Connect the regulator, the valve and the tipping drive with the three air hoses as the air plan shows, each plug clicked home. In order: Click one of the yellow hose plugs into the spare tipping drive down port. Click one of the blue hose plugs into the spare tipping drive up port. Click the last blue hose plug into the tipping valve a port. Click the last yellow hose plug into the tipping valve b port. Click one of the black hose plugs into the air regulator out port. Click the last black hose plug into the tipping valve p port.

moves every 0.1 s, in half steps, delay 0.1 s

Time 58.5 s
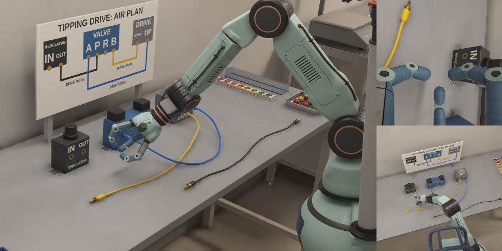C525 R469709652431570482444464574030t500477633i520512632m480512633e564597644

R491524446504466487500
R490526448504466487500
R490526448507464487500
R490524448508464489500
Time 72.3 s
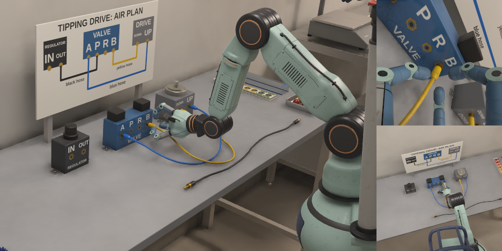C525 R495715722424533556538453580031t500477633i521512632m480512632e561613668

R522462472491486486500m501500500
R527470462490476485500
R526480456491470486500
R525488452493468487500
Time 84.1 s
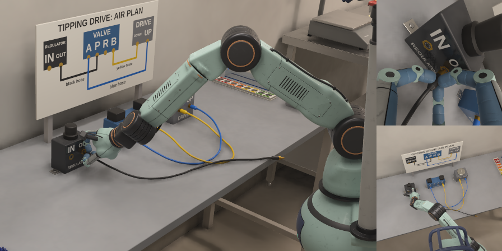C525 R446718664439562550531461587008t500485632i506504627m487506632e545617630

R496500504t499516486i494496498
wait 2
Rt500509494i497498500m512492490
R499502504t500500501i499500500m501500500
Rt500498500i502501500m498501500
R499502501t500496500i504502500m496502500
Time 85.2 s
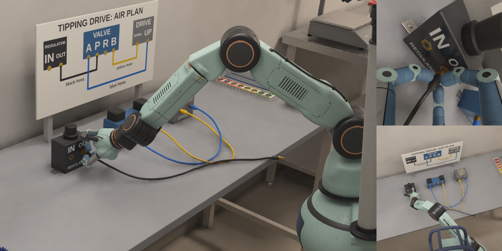C525 R446718665438560551532460586016t500482632i509505627m483508632e545617630

R510506493517498522500i505503504m501501500
R511506491519496524500i505503504
R511504491519496524500i504502503m500501501
R510504493516496521500
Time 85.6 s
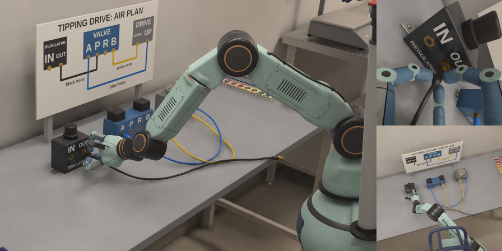C525 R448719663429543555536455582020t500481632i514508631m484509632e543620628

R506504494510496515500
R503502497506498508500
R503500500504500504500
hold
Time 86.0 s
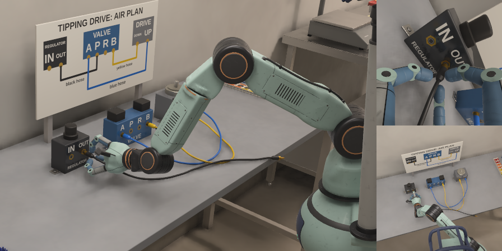C525 R450719662423530557539453579022t500481632i516509632m483510633e541624627

hold
hold
R497500503t500505501i496498501m505497500
hold
Rt500505500i496498500
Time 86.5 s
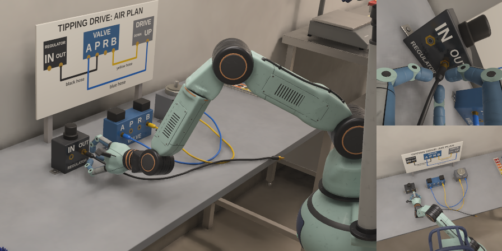C525 R450719662423529557540452578021t500481632i515509632m484509633e541625627

R499500501t500505500i495497500m505497500
R497496503t500504500i495497500m505497500
R496494504t500504500
R494494506t500503497i495497496m505497496
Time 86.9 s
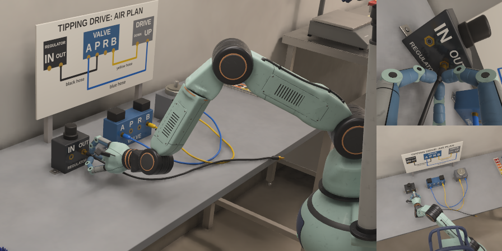C525 R449719663423529557540452578009t500487633i511506633m489506633e541625628

R493498507t500510491i486492487m515492487
R489500509t500517485i479487477m522488477
R487500510t500519485i477486475m524487475
R485498513i477487476
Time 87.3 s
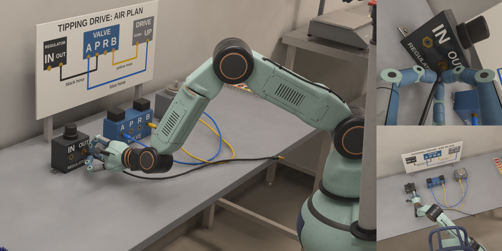C525 R449718663423529557540452578009t500487632i510506633m489505633e541625628

R482498516
R482500516i477487477
R483500514m525487476
hold
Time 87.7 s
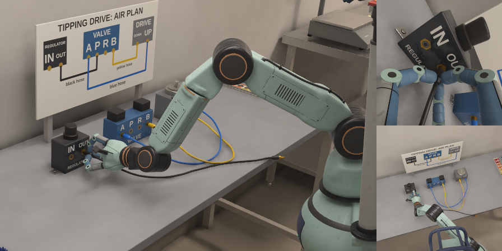C525 R447718664423529557540452578009t500487632i510506631m489505632e540625629

hold
R493500507
R496500504
R501500501
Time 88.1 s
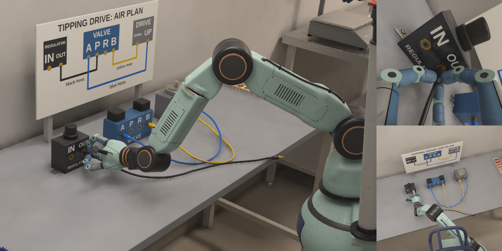C525 R447718664423529557540452578008t500487633i509506631m489505633e541625629

R504500499
R504500499
hold
Rt500520484i476486477m526487475
hold
Ri477486477m525487475
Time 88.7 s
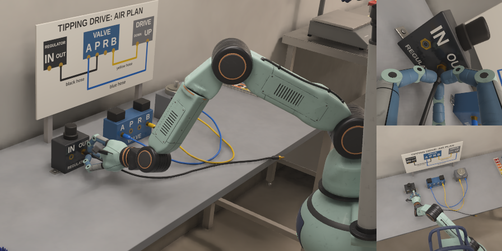C525 R448718664423529557540452578008t500487633i509506632m489505634e541625628

R504500499t500513489i483490484m519491482
R506500497t500501496i498499495m504499494
Rt500491500i509505500m493505499
R507496496t500489500i511506500m490507499
R508486494497500497500t500489501i512507502m489507501
R508476494496500493500t500496500i506503501m494504501
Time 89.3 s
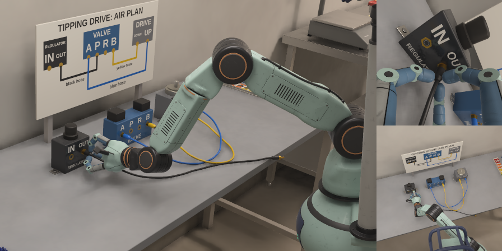C525 R448718663423529557540452578019t500481633i515508631m485508632e541624628

R515464493493502490500i501501501
R527456493490508487500i499500500
R547460501489516486500m501499500
R564470512489526486500
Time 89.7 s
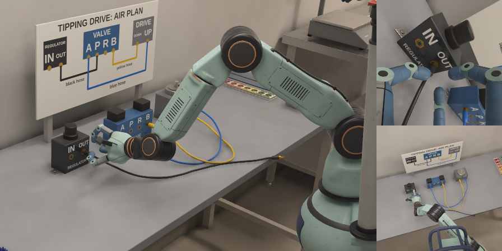C525 R452711662427537557539454580031t500477633i520512633m480512632e546615627

R571482519490532487500
R574488522490536490500
R577492525491538492500
R577494525491538492500
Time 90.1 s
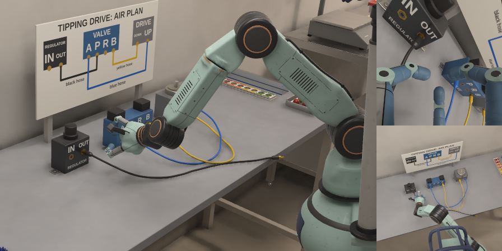C525 R468706666444548567552457574030t500477633i520512633m480511632e553605626

R577494525490538493500
R578494526490538493500
R577496528490538496500
R575496526490536496500
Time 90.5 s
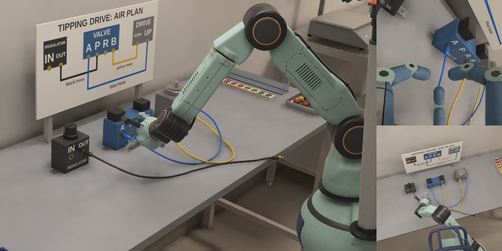C525 R485705671466556576568459561030t500477633i520512633m481511632e558600626

R578498526489538494500
R578498526490538496500
R577500528489538497500
R577500528487538499500
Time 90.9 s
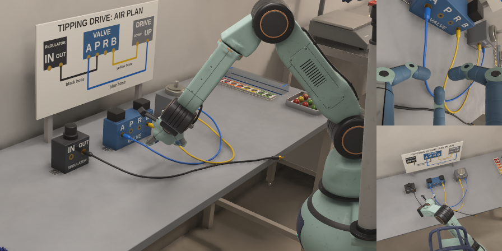C525 R503704677488562577581461544030t500477633i520512633m481511632e563595628

R578500526489536497500
R578500526490536499500
R578502526489538500500
R577502525487538502500
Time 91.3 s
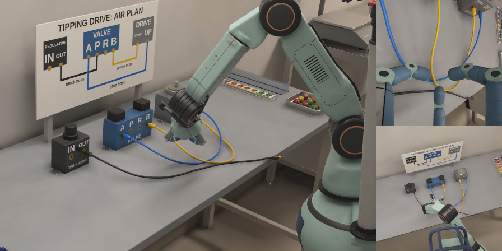C525 R521704682509569572590464524030t500477633i520512633m481511632e567592632

R577504525489536503500
R574506525489536503500
R574510525490536502500
R574512525490536504500
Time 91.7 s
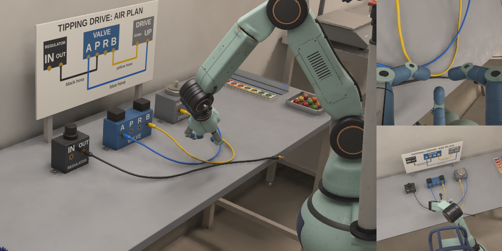C525 R538706687525576560595468501030t500477633i520512633m481511632e573588637

R574516525492536506500
R572520523492536506500
R574526522492536506500
R571528522490536507500
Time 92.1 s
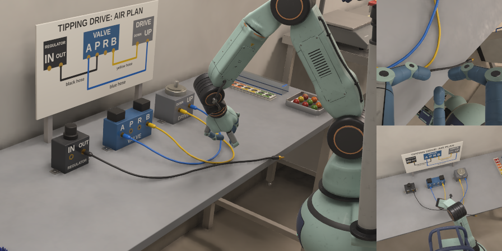C525 R555709692537581546593471477030t500477633i520512633m481511632e577587643

R568532522492534509500
R568536522493534507500
R565534519494532509500
R557530519496530507500
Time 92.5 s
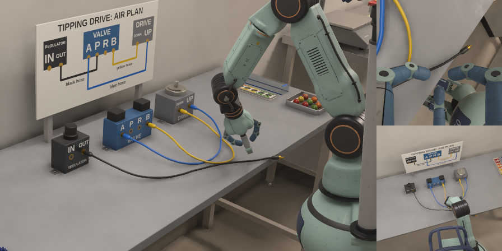C525 R571717697542585530585474455030t500477633i520512633m481511632e579588650

R541522512497522506500
R524514507499512504500
R511506503
R503502500500502500500
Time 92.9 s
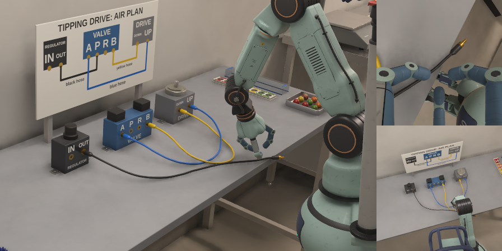C525 R581722699542588521578477441030t500477633i520512633m481511632e581589656

R500500500
hold
hold
R500508503499500501500
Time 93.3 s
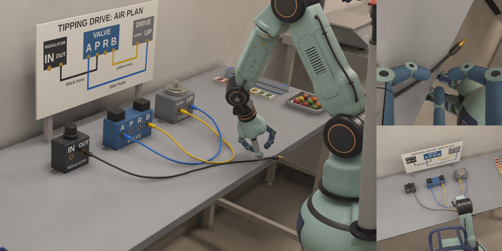C525 R581722699542588520577477441030t500477633i520512633m481511632e581589657

R501518504497502506500
R503526503496502507500
R503528503497502506500
R501524501
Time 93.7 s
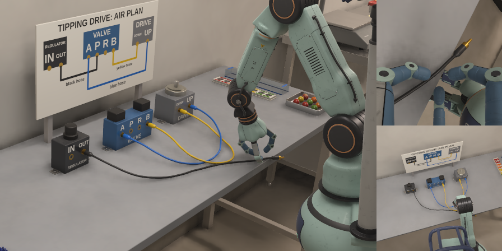C525 R581727700539590518577478440030t500477633i520512633m481511632e580591659

R500516500
R500508500
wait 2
Rt500504501i496497500m504498501
R500504500
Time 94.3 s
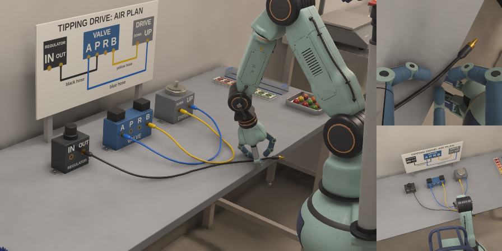C525 R581729700539591518577479440029t500478632i520512633m481511632e578593661

Ri496497500
Rt500503501i496497500m504497500
Rt500503501i496498500m504497500
Ri496498500m504497500
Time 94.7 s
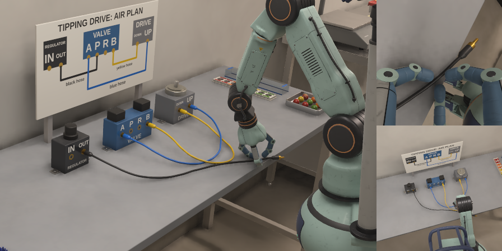C525 R581729700539591518577479440019t500482632i515509633m486509632e578593661

Rt500503500i495498500m504497500
Rt500504500i496498500m504497500
Ri496497500m504497500
Rt500504501i496497500m504497500
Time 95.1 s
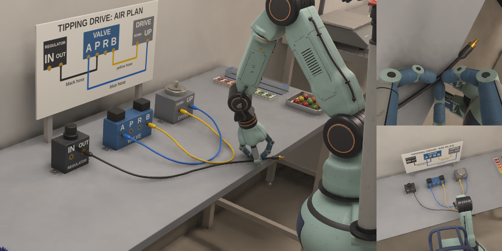C525 R581730700539591518577479440010t500486632i511507633m490506633e578593661

Rt500504501i496497500m504497500
Rt500504500i495498500m505497500
Rt500505499i495497499m505497499
Rt500501499i494497499m501499499
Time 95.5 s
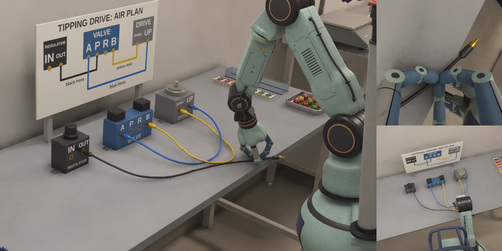C525 R581730700539591518577479440002t500490634i507504634m493504634e578593661

Rt500502498i498499498m503498498
Rt500505496i494497495m506496495
Rt500508495i491495492m510494492
Rt500510494i489494491m512493491
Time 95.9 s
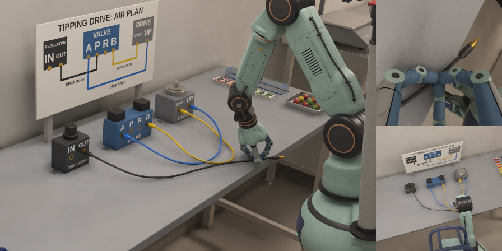C525 R581729700539591518577479440001t500490634i506503634m493504634e578593661

Rt500509494
hold
hold
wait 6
R503502500499498504500t500507495i493496494m510493492
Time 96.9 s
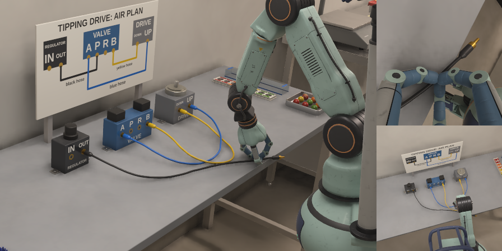C525 R581730700539590518577479440000t500491634i504502633m493505634e578593661

R503502500497496509500t500502497i499500497m504497495
R504502501496496513500t500496499i506504500m497501498
R504502501494494517500t500494499i509506500m494503499
R503500500492494520500t500494500i510506502m493503500
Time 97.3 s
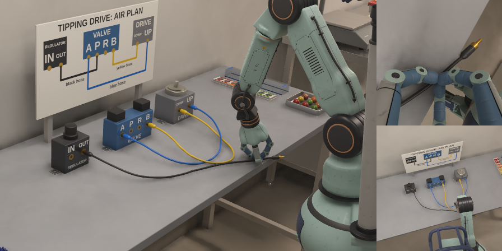C525 R582730700533593517580482442000t500490633i505502631m493505633e580592661

R503498500492494520500i506504501
R501500501494494514500i502501500m498501500
R500500503497496509500
hold
